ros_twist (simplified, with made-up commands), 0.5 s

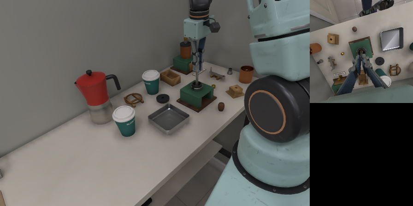R 363 -326 164, 1 0 -100, 18 98 0, 6. Base. Camera 29 334 543, 53 -61 -59, -80 -60 -10

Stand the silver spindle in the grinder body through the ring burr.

twist: {linear: {x: 0.000, y: 0.000, z: 0.000}, angular: {x: 0.00, y: 0.00, z: 0.00}}
gripper: {position: 0.025}
cmd_vel: {linear: {x: 0.000, y: 0.000}, angular: {z: 0.000}}
